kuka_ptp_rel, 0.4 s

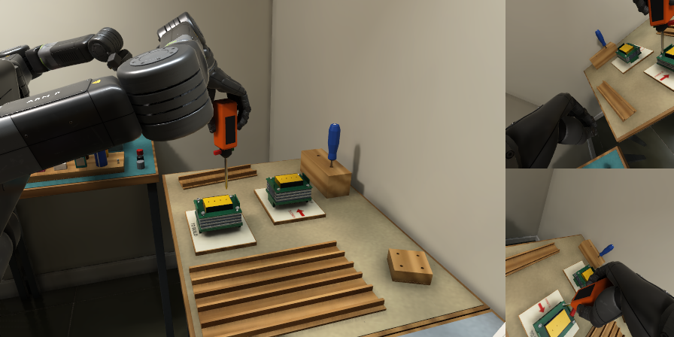R joints 108 9 -87 91 73 -78 59, 493 91 249, -2 -4 -100, 91 42 -3, 35, tips 19 21 124, 20 72 125, 3 71 125, -13 70 121, -28 68 109. L joints 101 99 -81 133 78 -71 37, 359 380 202, 0 -1 -100, -100 0 0, 0, tips 14 -41 125, 21 -51 126, 4 -52 125, -13 -51 122, -27 -53 109. Torso joints 258. Base. Camera 309 -730 529, 27 87 -42, 96 -30 0

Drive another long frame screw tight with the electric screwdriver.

R: PTP_REL {A1 3.09, A2 -4.06, A3 -1.87, A4 4.39, A5 -0.62, A6 -9.51, A7 21.15}
R: GRIP(20.2)
R: SET_thumb({thumb_x -1.3, thumb_y -0.1, thumb_z 0.0})
L: PTP_REL {A1 -0.34, A2 -0.05, A3 -0.45, A4 -0.02, A5 -0.47, A6 0.46, A7 0.14}
SET_torso({t1 2.5})
